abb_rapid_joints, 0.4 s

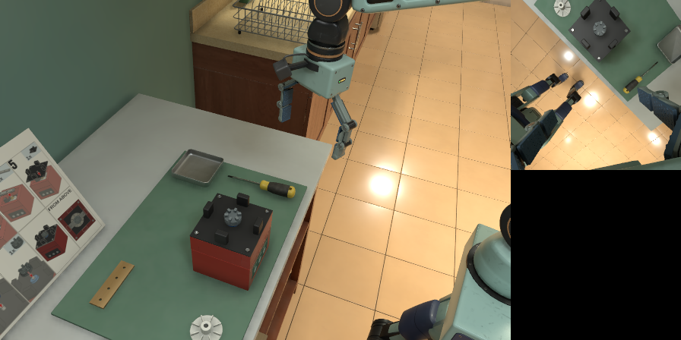R joints 29 10 33 100 -5 71 115, 459 4 343, 0 0 -100, 94 -33 0, 138. Torso joints 436. Base. Camera 232 652 855, 35 -66 -67, -86 -51 5
MoveAbsJ [28.7,9.9,32.9,100.1,-5.4,71.5,115.1], vmax, fine, tool0;
g_MoveTo 138.0;
Set_torso [435.6];
Set_base [0.0,0.0,0.0];

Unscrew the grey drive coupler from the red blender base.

MoveAbsJ [28.8,9.6,32.9,100.3,-5.3,71.6,115.0], vmax, fine, tool0;
Set_base [85.2,38.0,7.4];
